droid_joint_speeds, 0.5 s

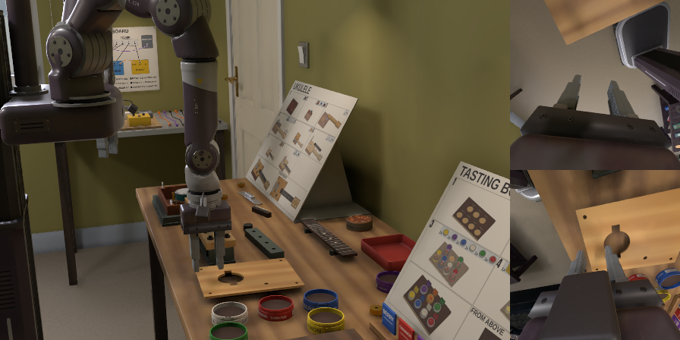R joints 43 39 58 84 -30 -1 -99, 269 -379 55, 0 1 -100, 100 -6 0, 38. L joints 73 41 26 128 0 -15 75, 128 407 138, 0 0 -100, -54 -84 0, 50. Torso joints 856. Base. Camera 40 -1588 549, 26 94 -24, 96 -27 -3

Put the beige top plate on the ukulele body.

[0.00, 0.02, 0.01, -0.04, -0.01, 0.00, 0.01, 0.60, 0.00, 0.00, 0.00, 0.00, 0.00, 0.00, 0.00, 0.46, 0.000, 0.000, 0.000, 0.000]
